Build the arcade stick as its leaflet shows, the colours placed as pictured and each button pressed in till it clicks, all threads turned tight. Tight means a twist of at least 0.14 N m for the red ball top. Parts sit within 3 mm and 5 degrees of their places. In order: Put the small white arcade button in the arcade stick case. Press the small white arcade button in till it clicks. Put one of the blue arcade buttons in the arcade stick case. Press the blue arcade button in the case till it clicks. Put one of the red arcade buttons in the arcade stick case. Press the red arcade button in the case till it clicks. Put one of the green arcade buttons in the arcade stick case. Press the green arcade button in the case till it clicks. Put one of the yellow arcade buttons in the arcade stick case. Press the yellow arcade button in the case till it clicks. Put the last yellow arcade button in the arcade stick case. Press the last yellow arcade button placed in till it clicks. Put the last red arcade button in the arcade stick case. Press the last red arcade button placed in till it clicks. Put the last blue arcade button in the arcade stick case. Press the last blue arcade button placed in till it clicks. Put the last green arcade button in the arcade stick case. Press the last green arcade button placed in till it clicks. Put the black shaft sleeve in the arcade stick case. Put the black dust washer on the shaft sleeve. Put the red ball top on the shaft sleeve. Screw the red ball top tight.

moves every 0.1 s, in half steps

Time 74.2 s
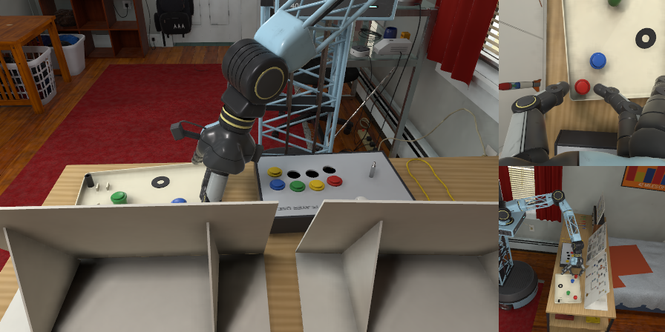C536 R480622388466594493494505600044t500465676i530625657m500532678r470625657e585497449

R498534501
R498520501
hold
hold
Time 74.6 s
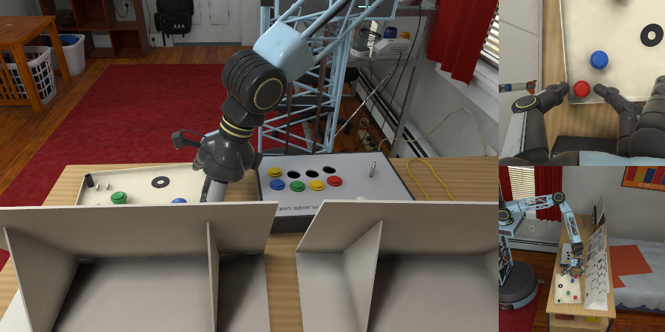C536 R479626388466594493494505600044t500465676i530625657m500532678r470625657e584500448

R500502500
Rt500502500m500499500
R500502500500502500500t500506500m500495500
Rt500509500m500492500
R500502500500502500500t500511500m500490500
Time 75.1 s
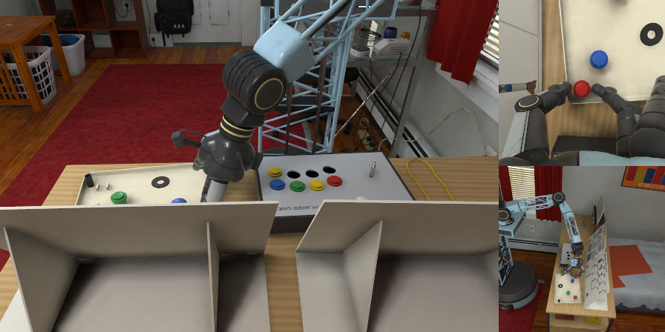C536 R480626388466594494495505600032t500471676i530625657m500527678r470625657e584500448

Rt500511500m500489500
R500504500500502500500t500502499i500498501m500497499r500499501
R499502503t500502498i500496504m500497498r500496504
R499484503i500493506r500494505
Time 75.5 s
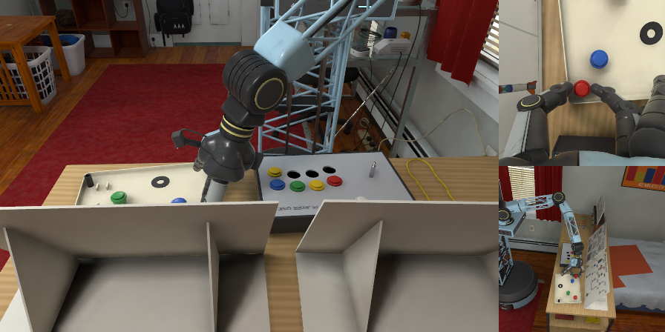C536 R480625388466594494496505600030t500472676i530622659m500525678r470622659e584500448

R501464502i500492506
R504454503500496500500t500502499i500494504r500496504
R509458504500490500500i500495503r500495504
R515466508500478500500i500496503r500497503e508444521
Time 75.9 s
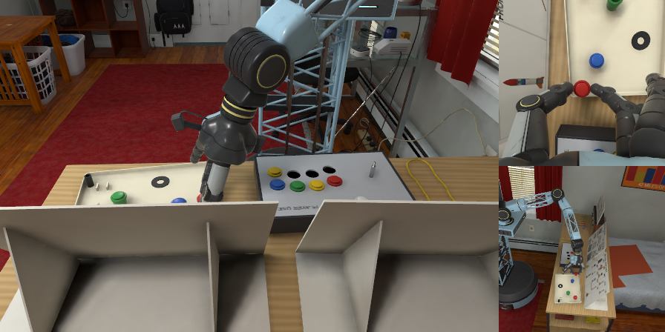C536 R481616389466594492491506599030t500473676i530614665m500526678r470615665e585493450

R522470513500468500500t500503500m500496499r500499500
R525474514500464500500
R525476514500464500500r500500499
R523478515502464499500t500503499r500495503
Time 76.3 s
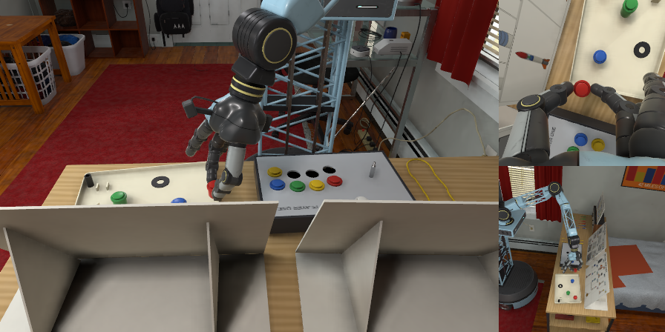C536 R486610391469594483465506594030t500473676i530611667m500526678r470615665e583478455

R523480515502462499500
R523482515500462500500
R526486516500464500500
R529488517502464499500
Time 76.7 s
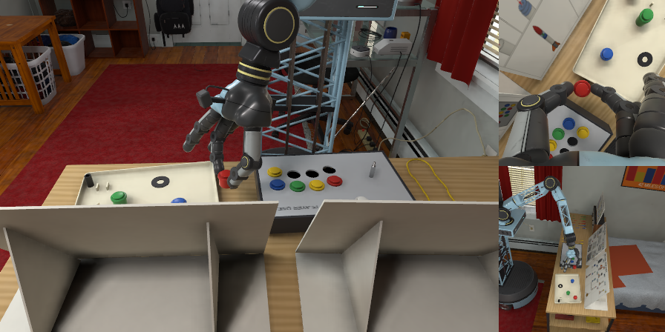C536 R492606394475594476441505580030t500473676i530611667m500526678r470610667e574463461

R531490518502462499500
R530492519499462498500e440434537
R530496521499464498500e437440536
R535498521501464497500
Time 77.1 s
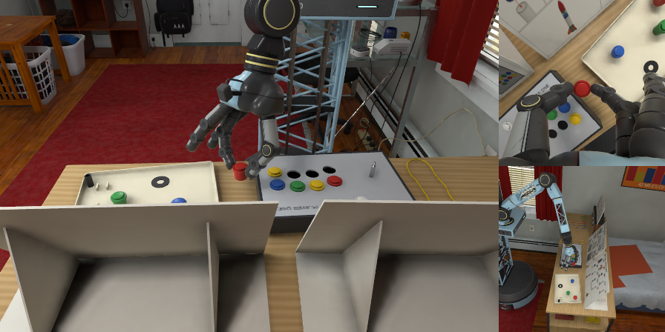C536 R499605398482594470421505561030t500473676i530611667m500526678r470610667e562450468

R537500520502462499500
R535502521502462499500
R535504521499462498500
R535506521499462498500
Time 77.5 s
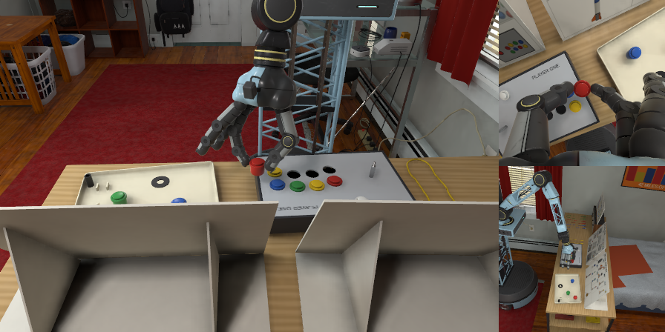C536 R507604402491594466407505537030t500473676i530611668m500526678r470610667e547442474

R530506521501462497500
R534508519501462497500
R534512519502462499500e458488519
R530514519499462498500e463492516
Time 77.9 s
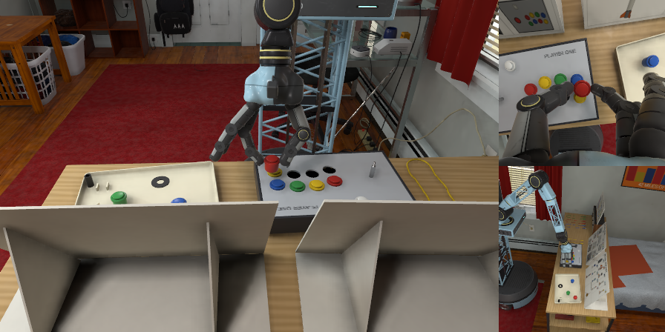C536 R514606406501594466401505510030t500473676i530611667m500526678r470610667e535439479

R530514519499462498500e470496513
R531516518499464498500e475498508
R530516519502464499500e480498505
R529518517502462499500e485502501
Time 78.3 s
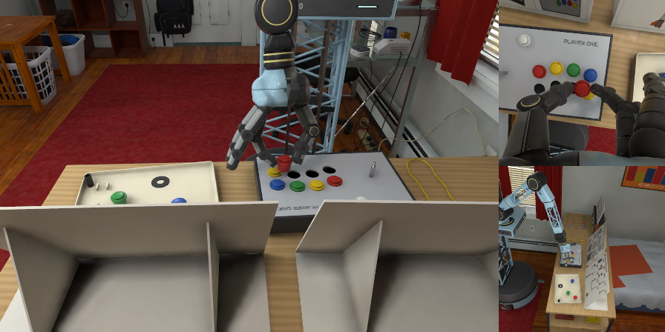C536 R521608409510594467402505483030t500473676i530611668m500526678r470610668e528440480

R528520515499464498500e490504498
R522518513499472498500e496502497
R516512510502482499500
R509506504502490499500
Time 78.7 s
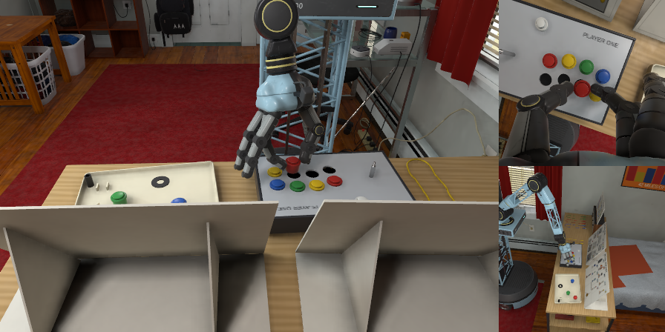C536 R525611412517594470406506465030t500473676i530611668m500526678r470610668e526441479

hold
hold
hold
hold
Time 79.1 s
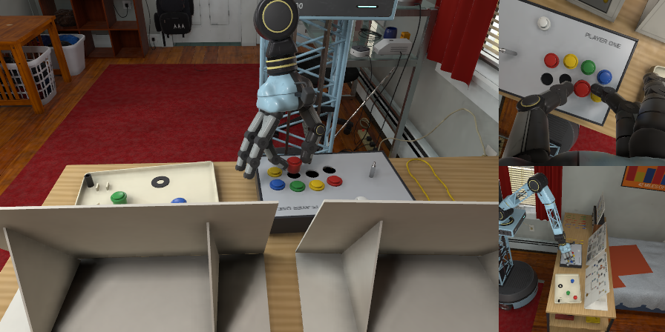C536 R525611412517594470407506465030t500473676i530611668m500526678r470610668e526441478

R498502501498500501500
hold
hold
hold
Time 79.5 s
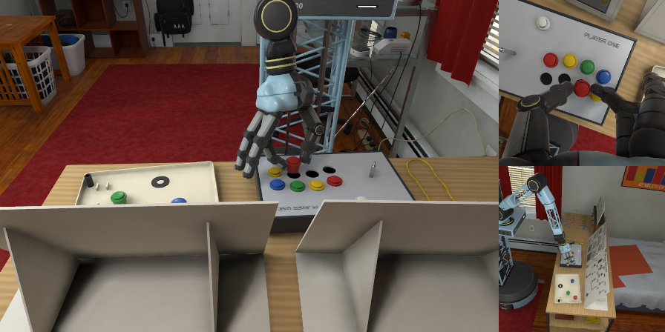C536 R525611412517594469407505465030t500473676i530611668m500526678r470610668e525441479

hold
hold
R504506500
R508510498
R506514499
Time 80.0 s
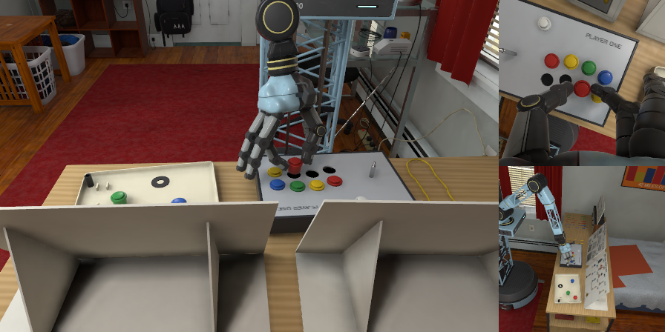C536 R526611411517594470407506464030t500473676i530611668m500526678r470610668e525442478

R501516502
R498520505
R500522504
R499516503
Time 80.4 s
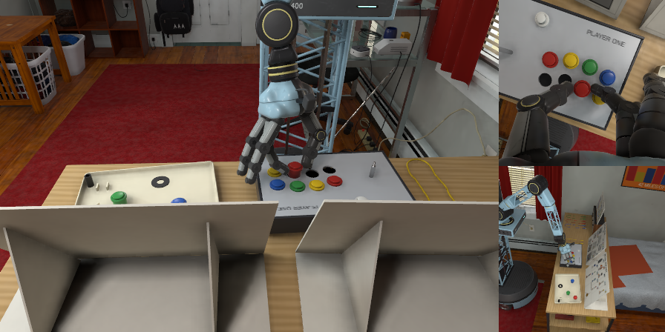C536 R526615412517594470407505465030t500473676i530611668m500526678r470610668e521444477

hold
hold
hold
hold
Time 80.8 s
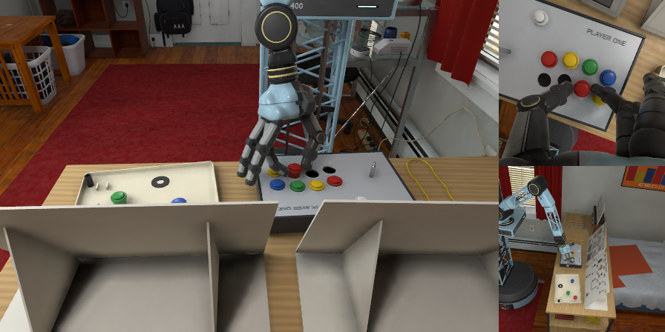C536 R526615412517594469407505465030t500473676i530611668m500526678r470610668e520445477

hold
hold
Rt500501500m500498500
Rt500501500m500499500
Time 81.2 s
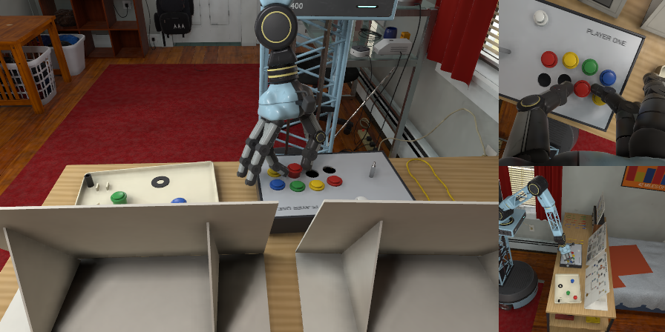C536 R526615412517594469407505465030t500473676i530611668m500526678r470610668e520445477

R501504502500502500500t500499500m500501500
Rt500499500
R500504500500502500500t500498500m500501500
R500502500m500501500
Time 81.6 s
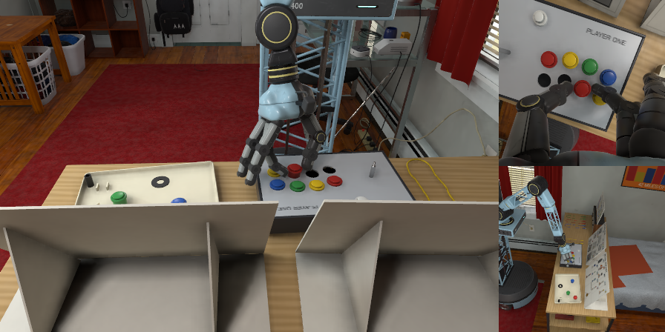C536 R526615412517594469406505466033t500472676i530611668m500527678r470610668e520445477

R501502502500502500500t500494500i500502499m500505500r500502499
Ri500507495m500504500r500508495
Ri500510493r500510493
Ri500509493r500509493
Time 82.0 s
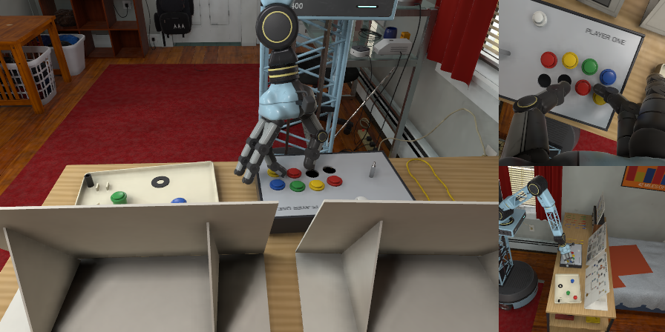C536 R526615412516594469406505467042t500467676i530617663m500531678r470618663e520444477

Ri500507494r500506495
Rr500504496
hold
Rr500502498
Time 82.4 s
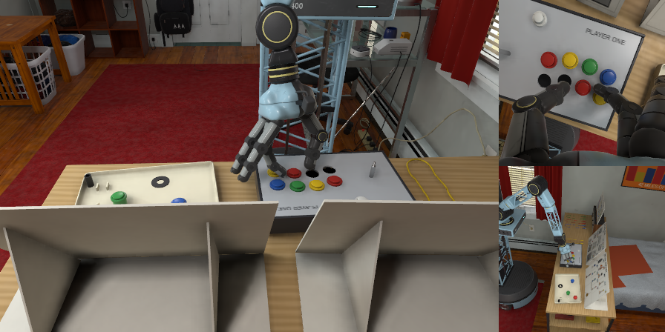C536 R526615412516594469406505466043t500466676i530624658m500532678r470623658e520444477

Ri500501499
R499504503
hold
hold
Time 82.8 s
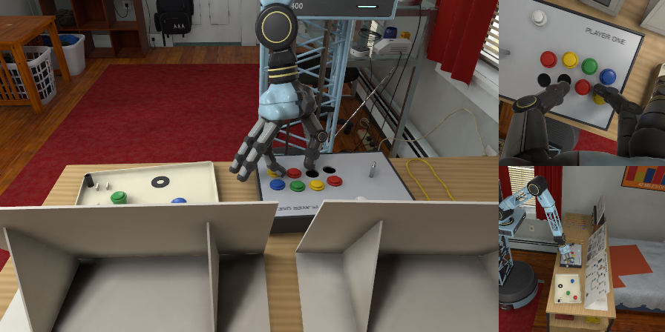C536 R526615412516594469406505466042t500466676i530625657m500531678r470625656e520445477

hold
R501496497495500503500m500501500e494490514
R501488497491500504500e480484523
R500486504494500505500e478482527
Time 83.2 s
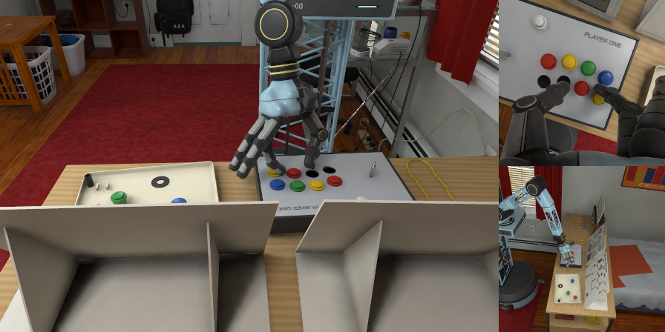C536 R526613411514593466406502466043t500466676i530625657m500532678r470625656e517444479

R498496510496500504500e511484513
R491502504494500505500e555486495
R487500496490500507500e577488488
R485496492488500508500e567490491
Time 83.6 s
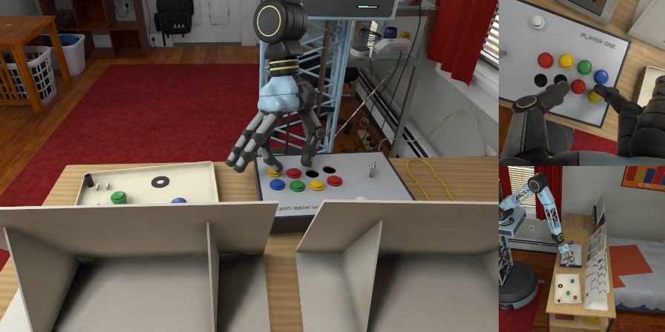C536 R524612411511591461406496466043t500466676i530625657m500532678r470625656e526442478

R482498496490500507500
R479498495488500508500
R476502492487500511500
R480504492487500511500e565508483
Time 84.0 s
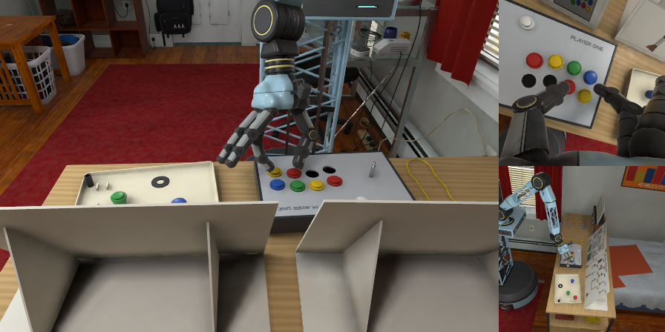C536 R519612410505588453407488466043t500466676i530625657m500532678r470625656e537443475

R487512496e542510486
R493518499
R497520499
R497522499
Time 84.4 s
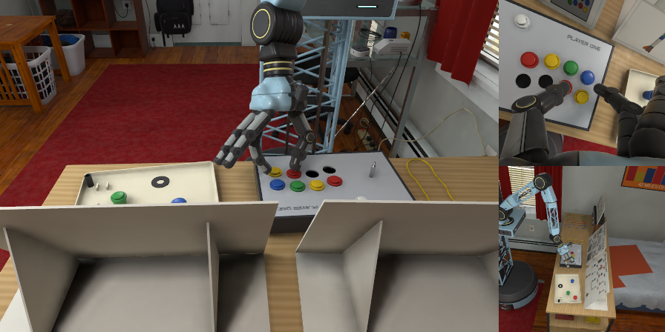C536 R518613409505587451407487467043t500467675i530625657m500532678r470625656e542445472

hold
hold
R495500498t500498501
R489480496498502505500
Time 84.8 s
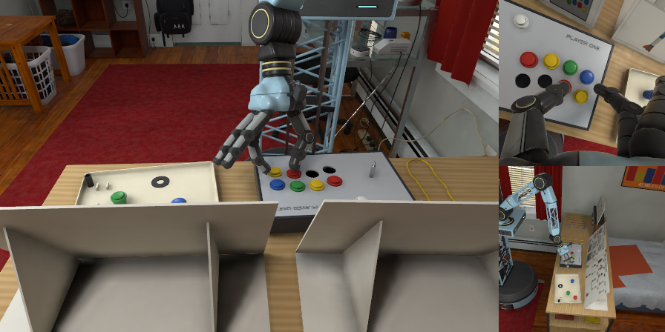C536 R517612409505587452406487467044t500466676i530625657m500532678r470625657e541445472

R474464493495510503500
R457458490490518503500
R437468487487526500500t500501500
R428476480484532499500e501492506
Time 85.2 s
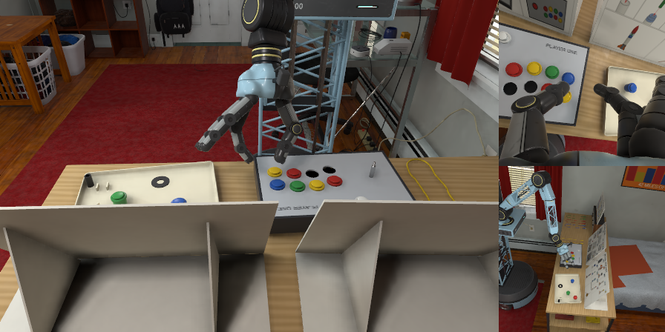C536 R507604407497584445403485482044t500465676i530625657m500532678r470625657e542441476

R414484481484534499500
R406490478482534500500
R411502478482532500500
R416514480482532500500
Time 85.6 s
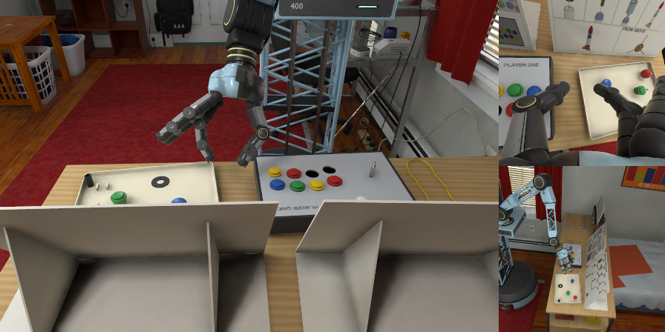C536 R488603402484577438401485508043t500466676i530625657m500532678r470625657e541445472

R421528481482534500500
R428540482484534499500e521564449
R443546484487528500500e526566449
R456544488487522500500e525562456
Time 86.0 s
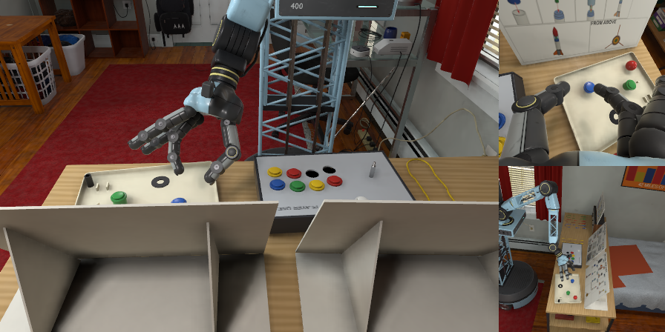C536 R474610398471570435405488530043t500466676i530625657m500532678r470625657e542457462

R462542492489520501500e546568454
R467542492491518500500e580586449
R475540490492516502500e605600450
R480534492492514502500e605602459
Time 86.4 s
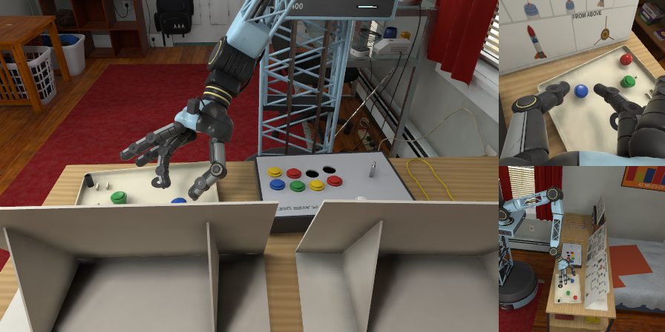C536 R467618396463567435410491542043t500466676i530625657m500532678r470625657e555475452

R488520495e573568477
hold
hold
hold
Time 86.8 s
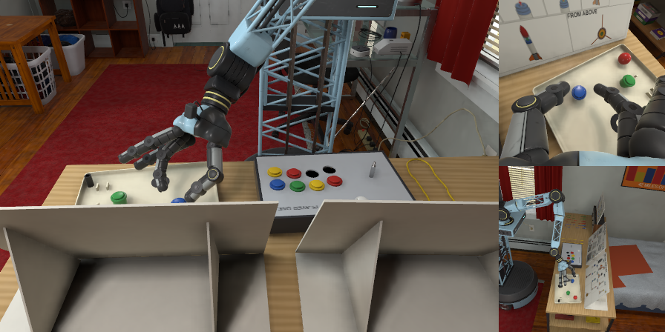C536 R465619396462565435411491544043t500466676i530625657m500532678r470625657e564484449

R501504502
hold
hold
hold
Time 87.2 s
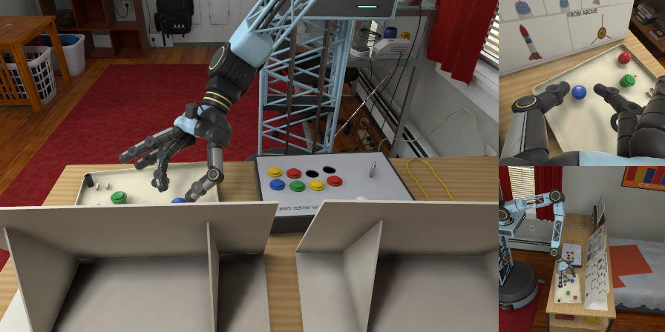C536 R466619396461565435411491544043t500466676i530625657m500532678r470625657e564485449

R501518497e518520495
R500532496e532546488
R503540496e536558487
R498532501e533550490
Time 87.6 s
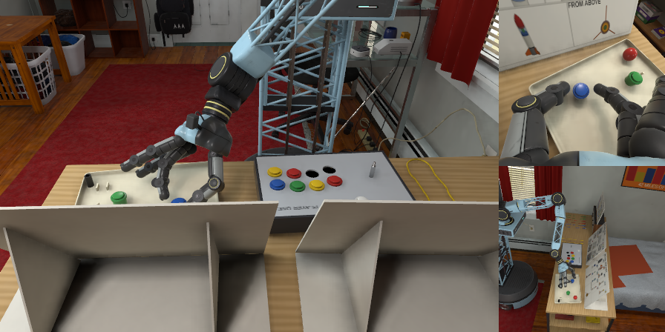C536 R466625396462566435411491544043t500466676i530625657m500532678r470625657e569493446

R499522503e524532495
Re513506500
hold
R500502500
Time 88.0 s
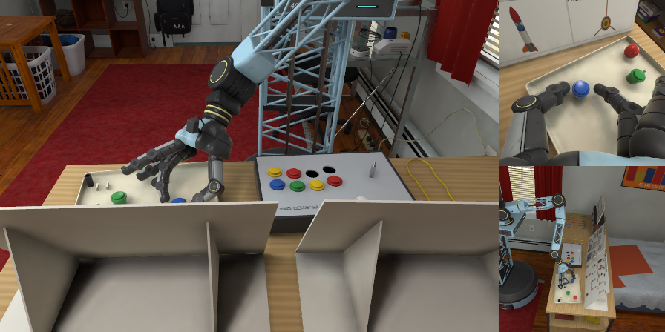C536 R465626396461565435411491544043t500466676i530625657m500532678r470625657e572498445

hold
hold
R500502500
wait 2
R499502498500502500500t500504500m500496500
Rt500507500m500492500
Rt500510500m500490500e514502502
